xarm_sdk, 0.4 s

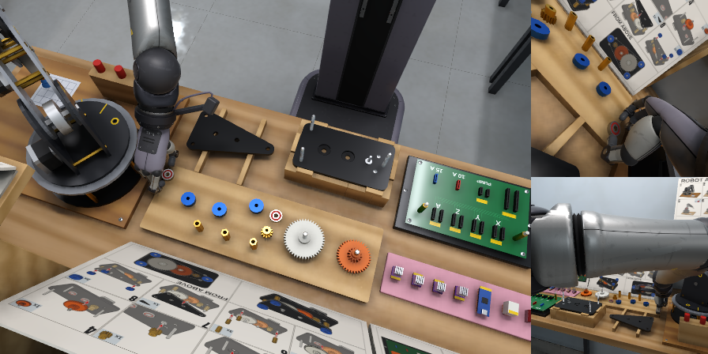R 583 -296 14, 0 0 -100, 100 0 0, 18, tips 14 18 90, 14 61 92, 5 36 63, -8 34 55. Base. Camera 809 -19 661, -39 -14 -91, -31 95 -2
arm.set_servo_cartesian([583.0, -295.6, 14.5, 179.8, -0.1, 89.7])
arm.set_gripper_position(188)
arm.move_thumb(13.9, 18.0, 90.4)
arm.move_index(13.7, 60.8, 92.0)
arm.move_middle(5.2, 36.2, 62.5)
arm.move_ring(-8.4, 33.9, 55.3)
base.move(0.0, 0.0, 0.0)

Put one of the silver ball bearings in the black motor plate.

arm.set_servo_cartesian([582.7, -296.2, 7.0, 179.7, 0.0, 89.7])
arm.set_gripper_position(177)
arm.move_thumb(13.9, 19.9, 90.4)
arm.move_index(13.7, 58.7, 91.8)
arm.move_middle(5.2, 36.2, 62.6)
arm.move_ring(-8.4, 34.0, 55.7)
base.move(0.1, 0.0, 0.0)
